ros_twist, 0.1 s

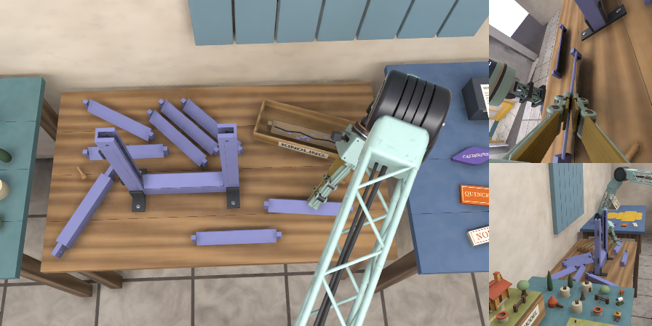R 589 -308 47, -46 65 -61, 68 -19 -71, 5. Camera 215 -14 1428, 36 -8 -93, -22 -98 0

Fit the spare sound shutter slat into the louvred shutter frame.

twist: {linear: {x: 0.007, y: 0.052, z: 0.209}, angular: {x: -0.01, y: -0.06, z: -0.01}}
gripper: {position: 0.000}
